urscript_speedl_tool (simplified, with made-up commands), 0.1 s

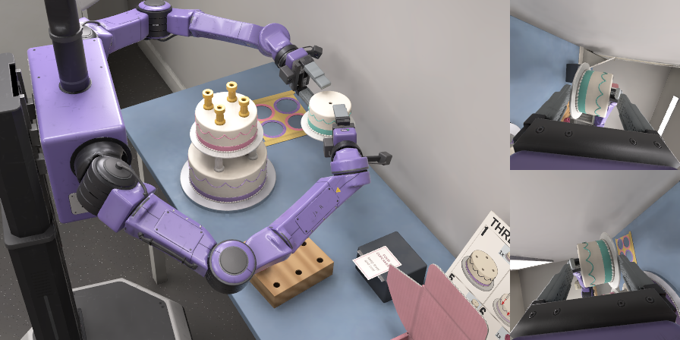R 204 1229 1441, -2 22 98, 6 97 -22, 85. L 167 1230 1557, 55 22 -81, 7 -97 -22, 85. Base. Camera 1474, 0 69 72, 100 -1 0

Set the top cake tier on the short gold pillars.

right: speedl(in_tool([0.011, -0.150, -0.035, 0.35, -0.01, 0.12]), a=5)
right: rq_move(26)
left: speedl(in_tool([0.011, 0.152, -0.035, -0.35, 0.00, -0.06]), a=5)
left: rq_move(24)
set_base([0.000, 0.000, 0.00])
